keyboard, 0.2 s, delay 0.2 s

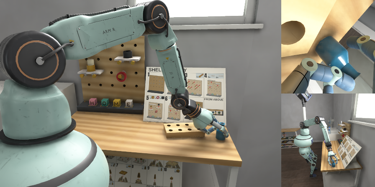R 336 475 787, 71 70 3, 70 -71 4, 58, tips 0 29 102, 36 20 147, -36 20 147. Base. Camera 502, -1 33 94, 100 2 0

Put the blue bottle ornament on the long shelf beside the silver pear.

> x14 index -5 -3 0 middle 5 -3 0
